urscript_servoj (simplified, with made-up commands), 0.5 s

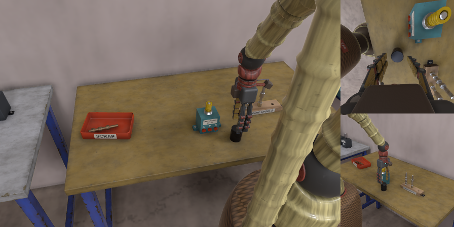R joints 11 -13 65 92 0 37 -92, 448 -79 917, -2 1 -100, 99 -17 -2, 65. Torso joints 250. Camera -191 394 1610, 72 -22 -65, -30 -95 -2
servoj([0.1917, -0.2321, 1.1329, 1.6102, 0.0070, 0.6442, -1.5997])
rq_move(129)
set_torso([0.250])

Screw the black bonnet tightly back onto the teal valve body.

servoj([0.1908, -0.1501, 1.1911, 1.5738, 0.0065, 0.5329, -1.5985])
